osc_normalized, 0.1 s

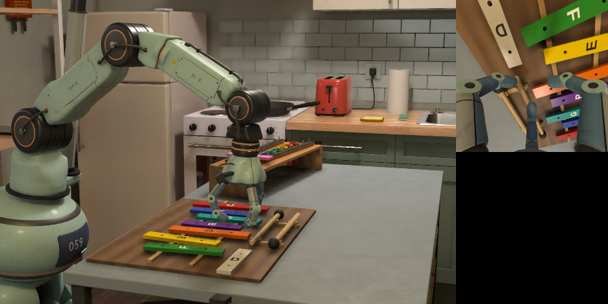R 566 -153 66, -6 -1 -100, -67 74 4, 54, tips 0 -35 136, 30 18 136, -30 17 136. Base. Camera 995 -1483 483, -32 93 -19, 95 32 -1

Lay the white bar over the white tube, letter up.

[0.036, -0.139, -0.031, 0.004, 0.004, -0.078, 0.25, 0.000, 0.000, 0.000, 0.000, 0.000, 0.000, 0.000, 0.000, 0.000, 0.000, 0.000, 0.000]
